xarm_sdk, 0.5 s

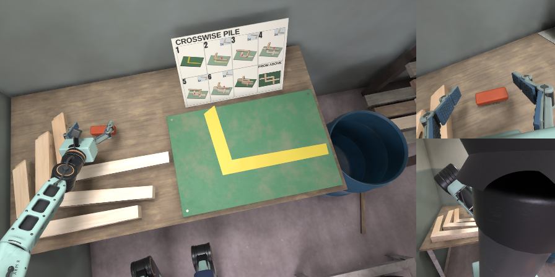R 731 101 103, 77 -17 -61, -21 -98 0, 118. Base. Camera 291 -235 1061, 28 -6 -96, -26 -96 -2
arm.set_servo_cartesian([731.2, 101.4, 103.3, 179.8, -52.2, -12.0])
arm.set_gripper_position(728)
base.move(0.0, 0.0, 0.0)

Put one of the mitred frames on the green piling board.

arm.set_servo_cartesian([731.4, 101.4, 103.2, 179.8, -52.4, -12.0])
base.move(-36.0, -8.2, 0.0)
